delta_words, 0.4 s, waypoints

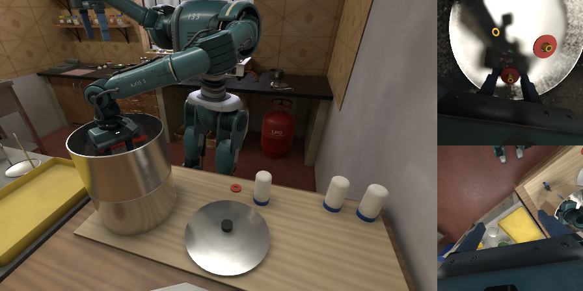R -396 67 791, 0 100 0, 74 0 -67, 110. L -294 381 523, 0 100 -1, -70 0 -71, 46. Base. Camera 542, -1 53 85, 100 2 0

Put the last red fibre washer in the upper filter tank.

R down 1 L up 30 tipaway 0 B500500500
